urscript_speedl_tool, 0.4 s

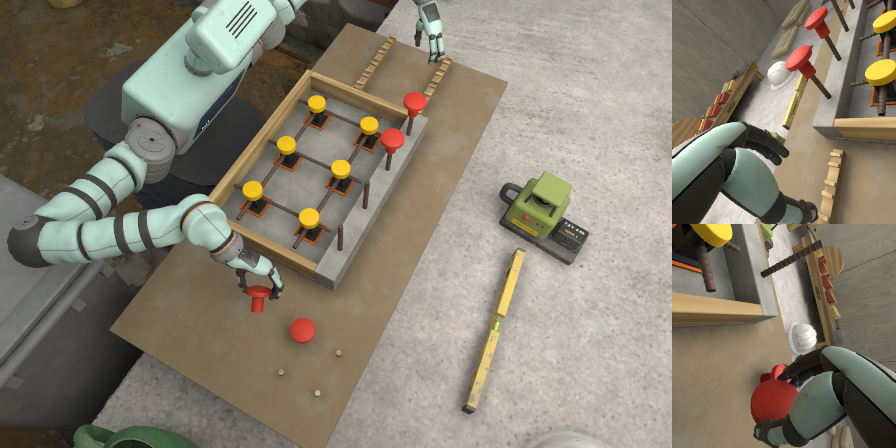R -154 913 338, -7 93 -37, 99 1 -16, 44, tips 12 11 105, 18 67 105, 3 68 105. L 224 854 946, 0 100 0, -45 0 89, 54, tips 13 -6 104, 17 -73 105, 4 -73 105. Base. Camera 1217, 0 88 47, 100 0 0

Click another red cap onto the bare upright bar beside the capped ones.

speedl(in_tool([0.107, 0.044, -0.103, -0.07, 0.62, -0.30]), a=5) # right
rq_move(163) # right
set_thumb([0.000, 0.000, 0.000]) # right
set_index([0.000, 0.000, 0.000]) # right
set_middle([0.000, 0.000, 0.000]) # right
speedl(in_tool([0.000, 0.000, 0.000, 0.00, 0.00, 0.00]), a=5) # left
rq_move(83) # left
set_thumb([0.000, 0.000, 0.000]) # left
set_index([0.000, 0.000, 0.000]) # left
set_middle([0.000, 0.000, 0.000]) # left
set_base([0.000, 0.000, 0.000])
